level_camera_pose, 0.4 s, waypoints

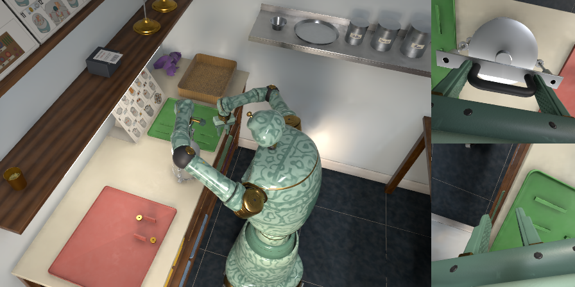R 94 1463 1358, 0 100 -1, -94 -1 -33, 38. L -100 1317 1172, 0 100 -1, -35 -1 -94, 91. Base. Camera 1556, 3 75 66, 100 -4 0
R524866589500600499406499467038 L475829543500600499465499406091 B500500500

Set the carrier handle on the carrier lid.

L475837543500600499465499406081
